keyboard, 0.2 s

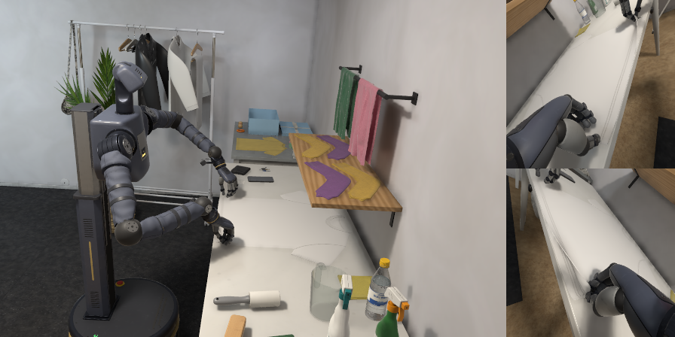R -78 922 1580, 1 100 0, 76 -1 64, 0, tips 16 51 120, 21 59 125, 4 48 121, -12 52 122, -28 53 109. L -85 911 2038, 0 100 0, -77 0 64, 19, tips 15 -30 125, 21 -64 125, 4 -64 125, -12 -65 122, -27 -66 109. Base. Camera 1042, 2 35 94, 100 -6 0

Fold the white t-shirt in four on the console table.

L> a1 w2 z9 thumb 0 2 1 index 0 -2 0 middle 0 -3 0 ring 0 -1 0 little 1 -2 0
